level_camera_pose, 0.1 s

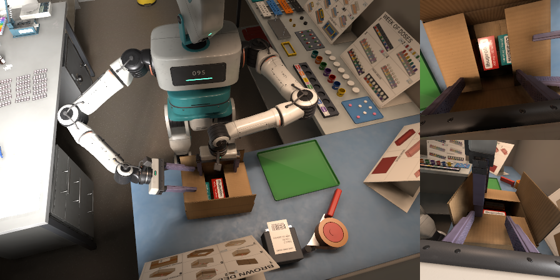R -82 956 433, 91 41 9, 10 0 -99, 76. L 19 971 476, 0 100 0, -99 0 -10, 128. Base. Camera 1086, -1 84 54, 100 1 0
R479739358591541509510500401076 L505743369500600500401500490128 B500500500

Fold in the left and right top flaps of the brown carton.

R478726355591541511512501401076 L505744370500600500401500488128
